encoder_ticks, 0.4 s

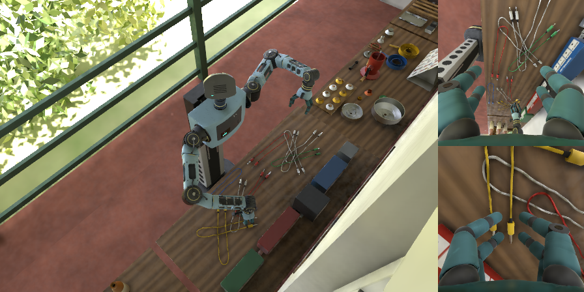R joints 69 49 -93 94 73 -75 -100, 464 -234 853, -3 -4 -100, -86 51 0, 24, tips 19 -21 131, 19 20 130, -19 20 130, -19 -20 130. L joints 86 111 -68 122 115 -99 -155, 300 411 1135, 4 -25 -97, 98 17 0, 88, tips 19 52 131, 19 -52 131, -19 -52 131, -19 52 131. Torso joints 761. Base. Camera 824 -714 2594, -40 35 -85, 71 70 -5
2828,2602,991,3121,2883,1194,905,24,19,-21,131,19,20,130,-19,20,130,-19,-20,130,3027,3311,1279,3431,3359,920,287,88,19,52,131,19,-52,131,-19,-52,131,-19,52,131,761,0,0,2048

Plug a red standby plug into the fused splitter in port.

2795,2573,982,3074,2862,1230,899,25,19,-21,132,19,20,131,-19,21,131,-19,-20,131,3027,3311,1279,3431,3359,920,287,88,19,52,131,19,-52,131,-19,-52,131,-19,52,131,761,0,0,2048
